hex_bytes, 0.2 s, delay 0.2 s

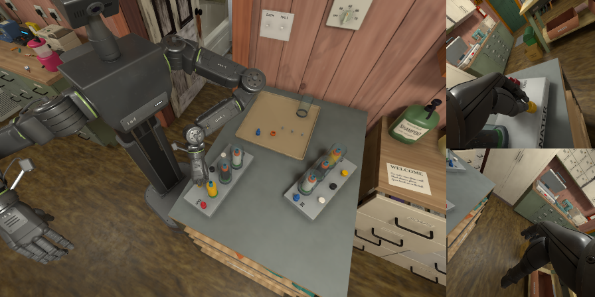R -402 477 110, 0 100 0, 75 0 -67, 81, tips 13 -10 103, 18 89 104, 3 90 105, -11 90 102, -24 88 86. L -128 722 356, -1 100 0, -14 0 99, 0, tips 13 -33 105, 20 -44 106, 5 -42 106, -9 -34 56, -18 -33 50. Base. Camera 1651, -3 81 58, 100 4 0

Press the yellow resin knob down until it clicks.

8017FC7FE8008008000008008008008008008008008008008008008008008008007F080883E800800800FF080E7B47DE7E98247EA7F480C7F58008007E58097FF7DE800800800
